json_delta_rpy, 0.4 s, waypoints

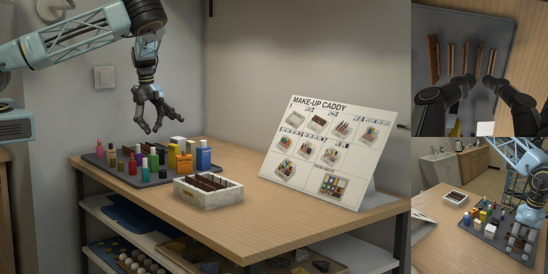R 684 217 106, 9 1 -100, 98 16 9, 9, tips 0 -17 176, 30 123 158, 0 15 178, -30 123 158. Camera -156 -1680 544, 48 85 -22, 87 -50 -1

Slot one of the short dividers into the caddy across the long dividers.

{"arm": {"position": {"x": 1.7, "y": 9.5, "z": -51.1}, "rotation": {"roll": 0.4, "pitch": -0.3, "yaw": -4.7}, "thumb": {"thumb_x": 0.0, "thumb_y": 0.4, "thumb_z": 0.1}, "index": {"index_x": 0.0, "index_y": 1.7, "index_z": -1.6}, "middle": {"middle_x": 0.0, "middle_y": -0.1, "middle_z": 0.0}, "ring": {"ring_x": 0.0, "ring_y": 1.7, "ring_z": -1.6}}}
